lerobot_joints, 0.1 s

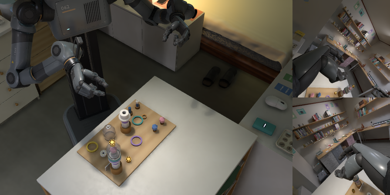R joints 19 30 -28 134 -4 -71 110, 575 -83 391, 59 68 -43, 78 -62 9, 21, tips 17 21 124, 26 72 125, 6 44 75, -13 40 67. L joints -8 33 29 127 -101 53 -122, 495 248 431, 44 -88 -16, -89 -45 3, 21, tips 17 -21 124, 26 -72 125, 6 -44 75, -13 -40 66. Torso joints 700. Camera 1371 -289 1279, -59 28 -76, 45 89 -1
{"right_j1.pos": 18.6, "right_j2.pos": 30.4, "right_j3.pos": -28.4, "right_j4.pos": 133.9, "right_j5.pos": -4.1, "right_j6.pos": -70.6, "right_j7.pos": 110.1, "right_grip.pos": 22, "right_thumb_x.pos": 16.8, "right_thumb_y.pos": 20.8, "right_thumb_z.pos": 123.5, "right_index_x.pos": 25.8, "right_index_y.pos": 72.0, "right_index_z.pos": 125.1, "right_middle_x.pos": 5.6, "right_middle_y.pos": 43.9, "right_middle_z.pos": 74.7, "right_ring_x.pos": -13.1, "right_ring_y.pos": 40.1, "right_ring_z.pos": 66.7, "left_j1.pos": -8.3, "left_j2.pos": 33.4, "left_j3.pos": 28.9, "left_j4.pos": 126.8, "left_j5.pos": -100.8, "left_j6.pos": 52.6, "left_j7.pos": -122.0, "left_grip.pos": 21, "left_thumb_x.pos": 16.9, "left_thumb_y.pos": -20.8, "left_thumb_z.pos": 123.5, "left_index_x.pos": 25.8, "left_index_y.pos": -72.1, "left_index_z.pos": 125.1, "left_middle_x.pos": 5.6, "left_middle_y.pos": -43.7, "left_middle_z.pos": 75.0, "left_ring_x.pos": -13.1, "left_ring_y.pos": -40.1, "left_ring_z.pos": 66.3, "t1.pos": 699.6}

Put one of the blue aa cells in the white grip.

{"right_j1.pos": 20.8, "right_j2.pos": 35.3, "right_j3.pos": -29.4, "right_j4.pos": 133.6, "right_j5.pos": 7.3, "right_j6.pos": -78.8, "right_j7.pos": 101.7, "right_grip.pos": 22, "right_thumb_x.pos": 17.0, "right_thumb_y.pos": 20.9, "right_thumb_z.pos": 123.6, "right_index_x.pos": 25.6, "right_index_y.pos": 72.2, "right_index_z.pos": 125.1, "right_middle_x.pos": 5.6, "right_middle_y.pos": 44.4, "right_middle_z.pos": 74.5, "right_ring_x.pos": -13.1, "right_ring_y.pos": 40.1, "right_ring_z.pos": 67.2, "left_j1.pos": -5.7, "left_j2.pos": 39.0, "left_j3.pos": 20.9, "left_j4.pos": 128.8, "left_j5.pos": -109.1, "left_j6.pos": 57.0, "left_j7.pos": -114.9, "left_grip.pos": 21, "left_thumb_x.pos": 17.0, "left_thumb_y.pos": -20.9, "left_thumb_z.pos": 123.6, "left_index_x.pos": 25.6, "left_index_y.pos": -72.3, "left_index_z.pos": 125.1, "left_middle_x.pos": 5.6, "left_middle_y.pos": -44.3, "left_middle_z.pos": 74.7, "left_ring_x.pos": -13.1, "left_ring_y.pos": -40.8, "left_ring_z.pos": 66.3, "t1.pos": 700.2}
